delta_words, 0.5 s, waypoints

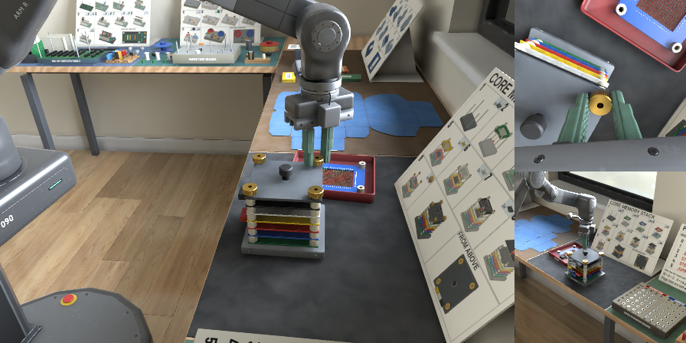R 95 362 668, 0 100 0, 93 0 38, 24. Base. Camera 1241, -2 50 86, 100 4 0

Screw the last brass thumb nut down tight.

R near 2 tipaway 0 open 11 B500500500
